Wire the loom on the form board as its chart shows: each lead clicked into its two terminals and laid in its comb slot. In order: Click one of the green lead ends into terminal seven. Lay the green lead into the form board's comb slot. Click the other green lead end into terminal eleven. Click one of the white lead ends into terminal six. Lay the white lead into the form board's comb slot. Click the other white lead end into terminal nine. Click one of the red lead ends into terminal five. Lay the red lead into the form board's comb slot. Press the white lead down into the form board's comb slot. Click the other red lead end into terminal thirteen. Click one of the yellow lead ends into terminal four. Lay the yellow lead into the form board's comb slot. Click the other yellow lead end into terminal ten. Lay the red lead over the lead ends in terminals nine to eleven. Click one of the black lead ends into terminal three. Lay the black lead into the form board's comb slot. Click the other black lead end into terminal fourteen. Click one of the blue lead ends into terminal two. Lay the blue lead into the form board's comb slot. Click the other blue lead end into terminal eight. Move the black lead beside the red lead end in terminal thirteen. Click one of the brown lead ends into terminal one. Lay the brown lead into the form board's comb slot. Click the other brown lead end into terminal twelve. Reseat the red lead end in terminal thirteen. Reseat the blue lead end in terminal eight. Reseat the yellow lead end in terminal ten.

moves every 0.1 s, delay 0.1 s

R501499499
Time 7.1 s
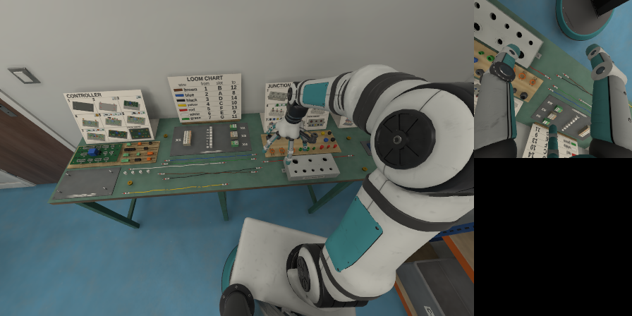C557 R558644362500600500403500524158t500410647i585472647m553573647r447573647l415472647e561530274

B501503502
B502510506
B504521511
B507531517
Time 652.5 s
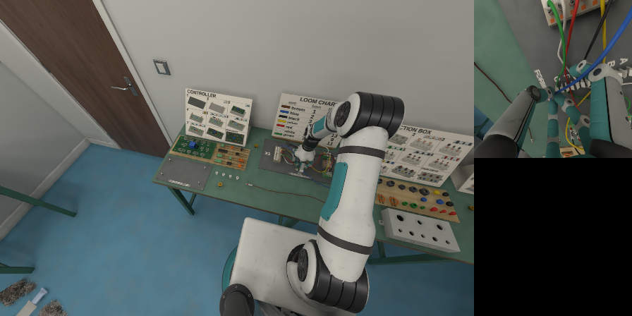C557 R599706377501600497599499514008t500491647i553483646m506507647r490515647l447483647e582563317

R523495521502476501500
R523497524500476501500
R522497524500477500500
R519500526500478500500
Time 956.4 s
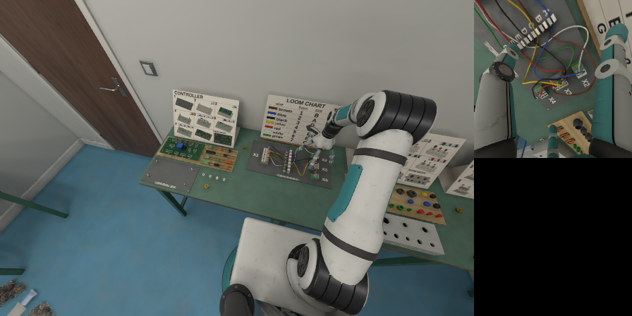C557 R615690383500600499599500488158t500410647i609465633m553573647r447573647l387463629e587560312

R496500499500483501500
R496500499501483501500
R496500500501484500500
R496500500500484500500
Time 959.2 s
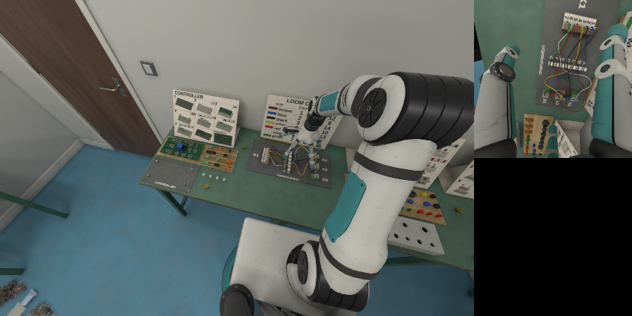C557 R583665371500600501585499552158t500410647i609465633m553573647r447573647l387463629e570538292

R491494484
R496497492
hold
hold
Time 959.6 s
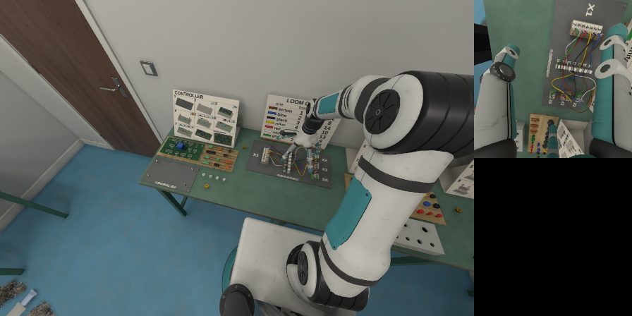C557 R581663367500600500585500552158t500410647i609465633m553573647r447573647l387463629e569536289

hold
hold
hold
hold
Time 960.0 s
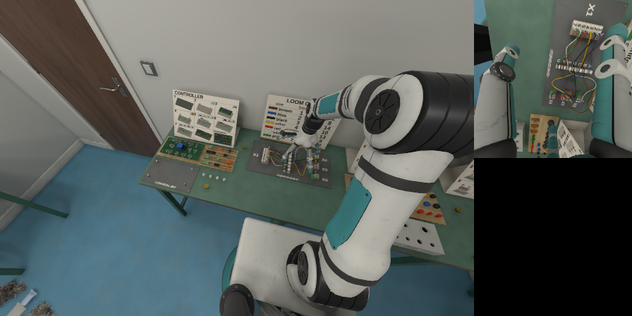C557 R581663367500600500585500552158t500410647i609465633m553573647r447573647l387463629e569536289

hold
hold
hold
hold
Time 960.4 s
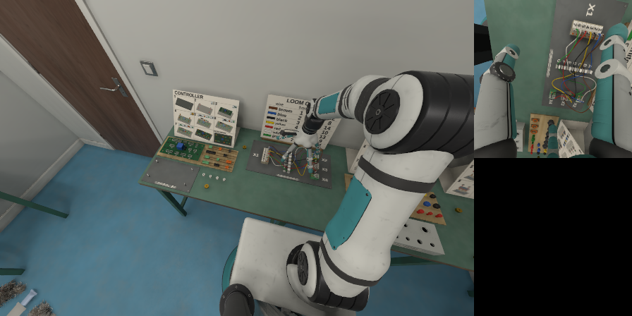C557 R581663367500600500585500552158t500410647i609465633m553573647r447573647l387463629e569536289

done
